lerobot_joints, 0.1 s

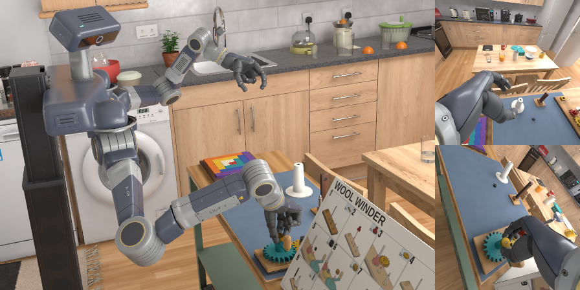R joints 83 63 -62 85 86 -86 -46, 469 -432 88, -1 0 -100, 78 62 -1, 18, tips 14 30 124, 24 64 125, 7 64 125, -10 40 63, -20 39 57. L joints 29 89 -46 90 66 -84 74, 590 37 359, 9 -64 -76, -99 -14 0, 50, tips 15 -15 124, 24 -79 125, 6 -80 125, -10 -40 66, -22 -39 59. Torso joints 543. Base. Camera 25 -1522 782, 25 90 -35, 95 -29 -7
{"right_j1.pos": 83.4, "right_j2.pos": 63.2, "right_j3.pos": -62.1, "right_j4.pos": 85.0, "right_j5.pos": 85.7, "right_j6.pos": -86.1, "right_j7.pos": -45.6, "right_grip.pos": 19, "right_thumb_x.pos": 14.2, "right_thumb_y.pos": 30.4, "right_thumb_z.pos": 124.1, "right_index_x.pos": 23.9, "right_index_y.pos": 63.6, "right_index_z.pos": 125.4, "right_middle_x.pos": 6.6, "right_middle_y.pos": 64.1, "right_middle_z.pos": 125.2, "right_ring_x.pos": -9.6, "right_ring_y.pos": 40.4, "right_ring_z.pos": 63.2, "right_little_x.pos": -20.5, "right_little_y.pos": 38.9, "right_little_z.pos": 57.2, "left_j1.pos": 28.8, "left_j2.pos": 89.3, "left_j3.pos": -46.4, "left_j4.pos": 90.1, "left_j5.pos": 66.4, "left_j6.pos": -83.6, "left_j7.pos": 74.2, "left_grip.pos": 52, "left_thumb_x.pos": 15.1, "left_thumb_y.pos": -14.7, "left_thumb_z.pos": 123.8, "left_index_x.pos": 24.0, "left_index_y.pos": -79.3, "left_index_z.pos": 125.3, "left_middle_x.pos": 6.4, "left_middle_y.pos": -79.5, "left_middle_z.pos": 125.0, "left_ring_x.pos": -9.9, "left_ring_y.pos": -40.0, "left_ring_z.pos": 65.9, "left_little_x.pos": -21.6, "left_little_y.pos": -39.4, "left_little_z.pos": 59.2, "t1.pos": 543.5, "forward.pos": 0.0, "left.pos": 0.0, "turn_left.pos": 0.0}

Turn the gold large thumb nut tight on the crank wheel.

{"right_j1.pos": 88.8, "right_j2.pos": 59.3, "right_j3.pos": -65.8, "right_j4.pos": 98.0, "right_j5.pos": 69.9, "right_j6.pos": -78.1, "right_j7.pos": -15.1, "right_grip.pos": 3, "right_thumb_x.pos": 16.4, "right_thumb_y.pos": 44.1, "right_thumb_z.pos": 120.3, "right_index_x.pos": 22.8, "right_index_y.pos": 57.6, "right_index_z.pos": 123.0, "right_middle_x.pos": 5.5, "right_middle_y.pos": 56.9, "right_middle_z.pos": 122.2, "right_ring_x.pos": -10.4, "right_ring_y.pos": 40.4, "right_ring_z.pos": 60.8, "right_little_x.pos": -19.9, "right_little_y.pos": 38.9, "right_little_z.pos": 54.9, "left_j1.pos": 28.8, "left_j2.pos": 88.9, "left_j3.pos": -46.6, "left_j4.pos": 90.2, "left_j5.pos": 66.2, "left_j6.pos": -83.4, "left_j7.pos": 74.2, "left_grip.pos": 52, "left_thumb_x.pos": 15.2, "left_thumb_y.pos": -14.8, "left_thumb_z.pos": 123.9, "left_index_x.pos": 24.0, "left_index_y.pos": -79.4, "left_index_z.pos": 125.2, "left_middle_x.pos": 6.4, "left_middle_y.pos": -79.5, "left_middle_z.pos": 125.1, "left_ring_x.pos": -9.9, "left_ring_y.pos": -39.9, "left_ring_z.pos": 65.9, "left_little_x.pos": -21.3, "left_little_y.pos": -39.4, "left_little_z.pos": 58.6, "t1.pos": 545.6, "forward.pos": 0.1, "left.pos": 0.1, "turn_left.pos": 0.0}
